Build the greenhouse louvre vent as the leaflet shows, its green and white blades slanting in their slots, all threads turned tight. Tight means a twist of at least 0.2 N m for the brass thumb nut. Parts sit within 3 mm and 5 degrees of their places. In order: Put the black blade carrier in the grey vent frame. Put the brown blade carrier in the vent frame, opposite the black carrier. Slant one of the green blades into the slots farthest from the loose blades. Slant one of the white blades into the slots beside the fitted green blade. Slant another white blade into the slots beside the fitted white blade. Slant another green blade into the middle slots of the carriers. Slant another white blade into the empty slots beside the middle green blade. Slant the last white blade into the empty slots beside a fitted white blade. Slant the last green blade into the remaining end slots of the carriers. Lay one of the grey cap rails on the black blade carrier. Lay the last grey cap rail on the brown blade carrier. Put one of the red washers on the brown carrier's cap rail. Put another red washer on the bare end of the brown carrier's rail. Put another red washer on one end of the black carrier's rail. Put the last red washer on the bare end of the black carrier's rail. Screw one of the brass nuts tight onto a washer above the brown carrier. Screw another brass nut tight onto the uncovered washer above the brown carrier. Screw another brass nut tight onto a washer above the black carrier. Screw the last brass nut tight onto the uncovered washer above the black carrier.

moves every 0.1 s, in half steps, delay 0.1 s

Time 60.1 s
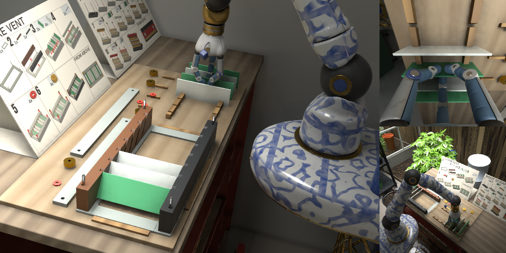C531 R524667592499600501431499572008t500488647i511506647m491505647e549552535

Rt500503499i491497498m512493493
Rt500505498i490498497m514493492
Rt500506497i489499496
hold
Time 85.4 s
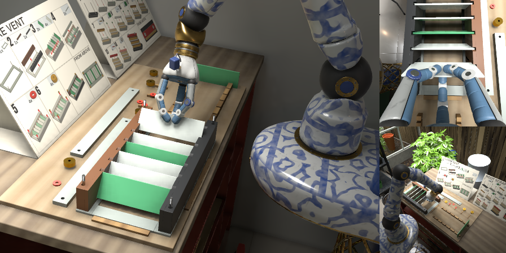C531 R499660517486583446428529563005t500488647i509504647m492504647e550547518

R496526482
R499518487
R498512492
hold
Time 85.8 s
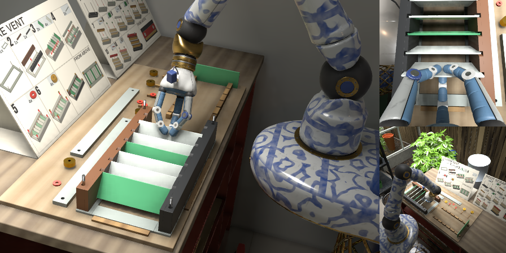C531 R498665513486583446428529563005t500488647i509504647m492504647e547549518

hold
hold
R500500500
Rt500491500i507504500m494504500
Rt500492498
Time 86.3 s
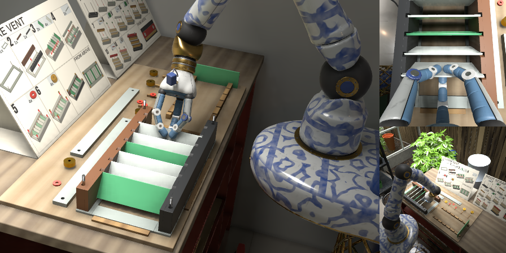C531 R498666513486583446428529563005t500488647i509504646m492505647e547549518

Rt500492498i506504500m494504500
Rt500494500i507504500m493504500
Rt500499501i503502500
Rt500501501i501501500m498501500
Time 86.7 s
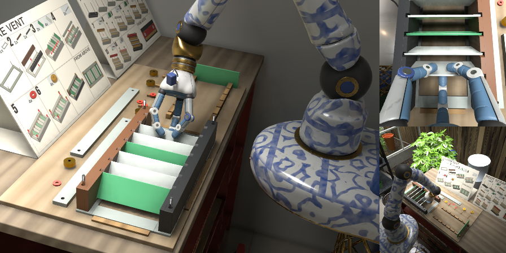C531 R498666513486583446428529563023t500478645i517509646m485509646e547549518

Rt500503501
hold
hold
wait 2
R501488506
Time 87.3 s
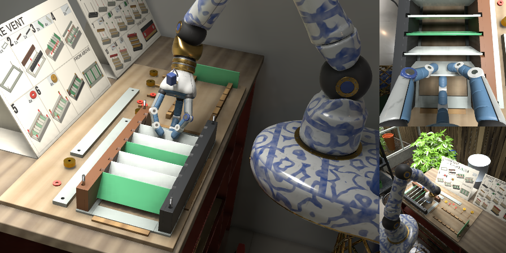C531 R498666513486583446428529563022t500481647i517509646m484510647e547549518

R505476515
R511462533502500499500
R515456551504500498500
R525460577510500498500
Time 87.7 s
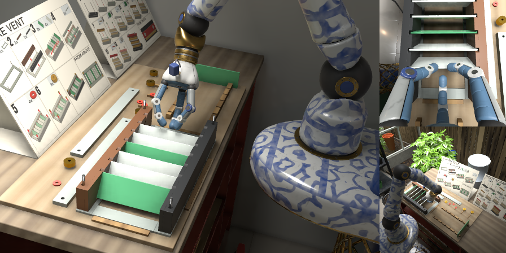C531 R499660518486583447428528564022t500481647i517509646m484510647e550547518

R532470602515500495500
R537482617520500495500e508496512
R538490624522500494500
R539494621523500493500
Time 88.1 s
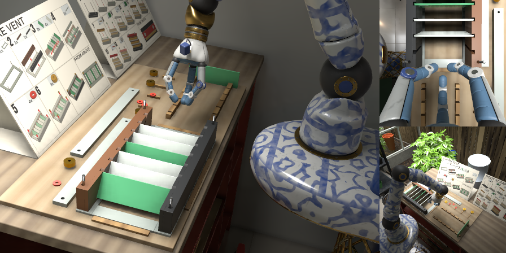C531 R506655540487589456429523567022t500481647i517509646m484510647e555545521

R540494623523500492500
R540494623523500493500
R540494623525500493500
R540494623525500493500
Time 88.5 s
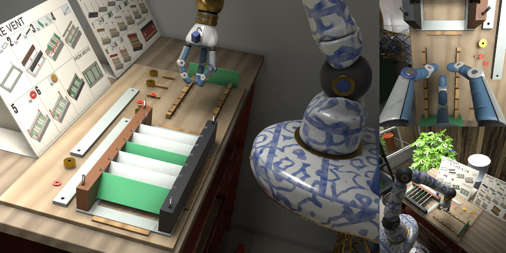C531 R515653566491595471430515570022t500481647i517509646m484510647e554546526

R538494624523500493500
R539496625523500493500
R540498623523500493500
R536504616523500493500e481528535
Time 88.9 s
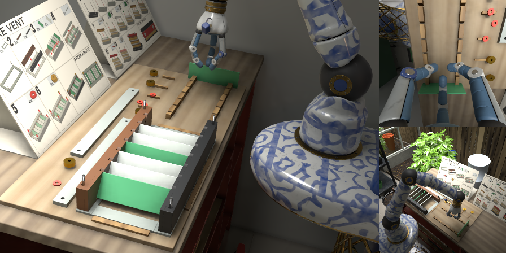C531 R523652592496599487431507572022t500481647i517509646m484510647e552549533

R534512606522500494500e481530535
R525526577516500497500e483526530
R516536548513500499500
R506536522
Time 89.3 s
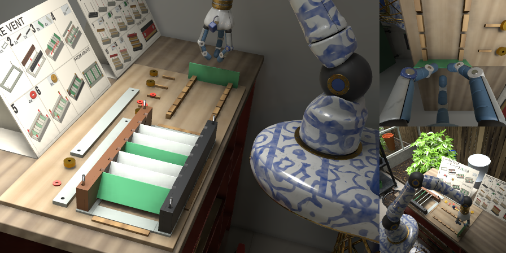C531 R530655611499600499431501572022t500481647i517509646m484510647e549555541

R501530506
R500522500
R500514500
R500506500
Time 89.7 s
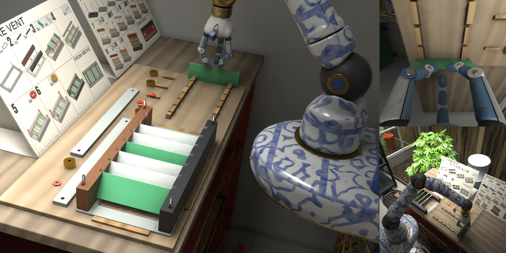C531 R530661613500600501431499572022t500481647i517509646m484510647e547558543

hold
hold
hold
R499510498
R498518496
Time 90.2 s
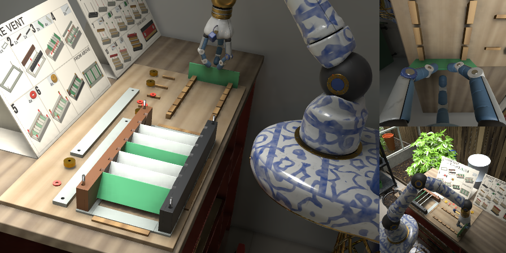C531 R530662613499600501431499572022t500481647i517509646m484510647e547558544

R499522498
R500520500
R501516502
R501510502
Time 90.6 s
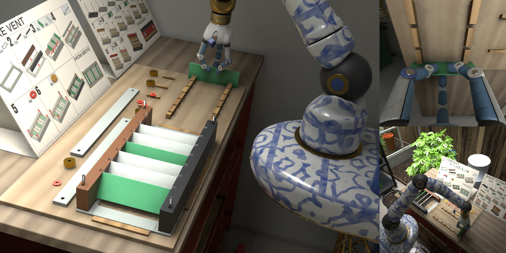C531 R530666613499600501431499572022t500481647i517509646m484510647e545560545

R501504502
hold
R500500500499498498500
hold
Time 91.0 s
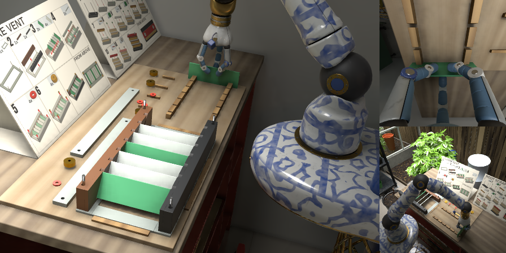C531 R530667613500600501431499572022t500481647i517509646m484510647e545560545

R500500500500500500500
Rt500507500i493497501m506496501
hold
Rt500506500i493496501m508496500
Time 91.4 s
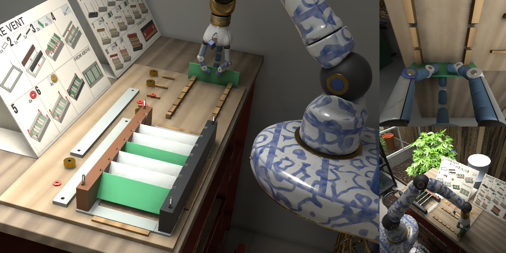C531 R530667613500600501431499572017t500484647i515508647m486508647e545561546

Ri495497500m508496498
Ri497498499m506496497
Ri497499498m510494495
Rt500502499i495499497m513493493
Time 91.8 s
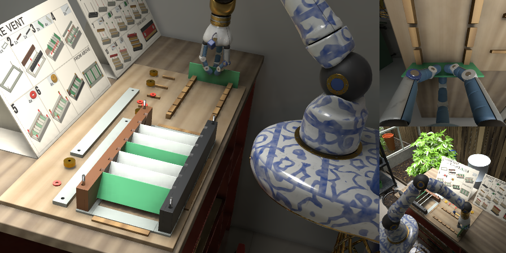C531 R530667613500600501431499572007t500487647i510505648m491505647e545560546

Rt500503498i494499496m513493492
Rt500504498i492499496m514493491
Rt500505498i490500496
Rt500506498i489501496m514493491
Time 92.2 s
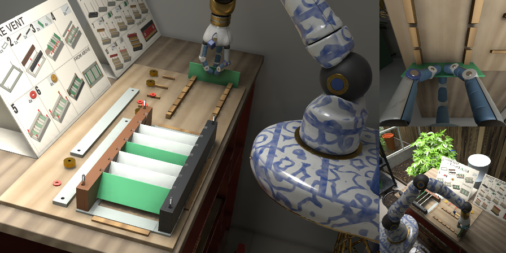C531 R530667613500600501431499572006t500487647i510504646m492504646e545561546

hold
hold
R500492500
R500484500
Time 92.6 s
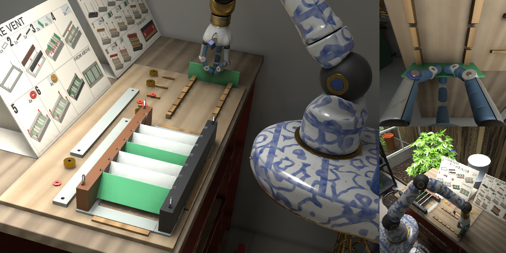C531 R530667613500600501431499572005t500489647i510505647m492505647e545561546

R500470500
R499458498
R497448495498500501500
R496444486496500502500
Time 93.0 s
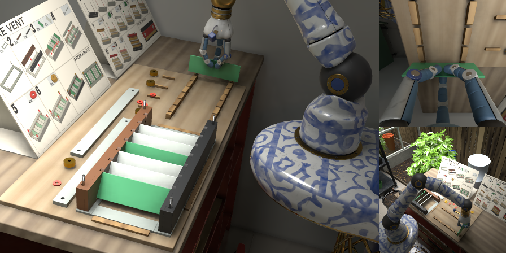C531 R530660613500600501431499572005t500489647i510505647m492505647e547558544

R486452460490500502500
R476460430484500503500
R469472404478500506500
R465480391475500507500
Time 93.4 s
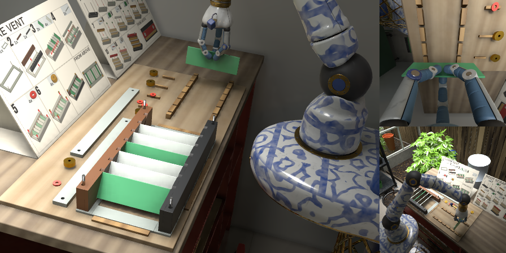C531 R526651602497600493431503572005t500489647i509505647m492505647e550553538

R461484383472500506500
R460486382472500506500e511482466
R460488382470500507500e510484469
R463490383471500509500e512486473
